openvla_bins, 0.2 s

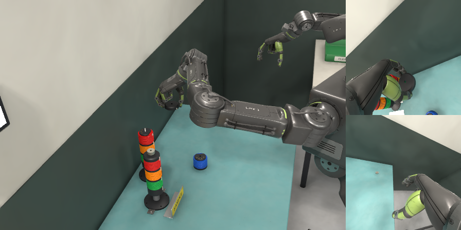R 428 -240 1623, -10 91 40, -69 -36 63, 83, tips 15 -2 124, 24 95 126, 7 96 125, -10 40 66, -22 39 60. L -8 -44 1445, 6 85 53, 99 4 -16, 50, tips 15 -11 124, 24 -77 125, 6 -76 125, -10 -42 56, -22 -41 51. Base. Camera 1798, -6 -85 -53

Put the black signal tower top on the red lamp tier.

128 128 128 128 128 128 219 128 128 128 128 128 128 128 128 128 128 128 128 128 128 128 109 142 100 126 105 113 93 128 128 128 128 128 128 128 128 128 128 128 128 128 128 128 128 128 128
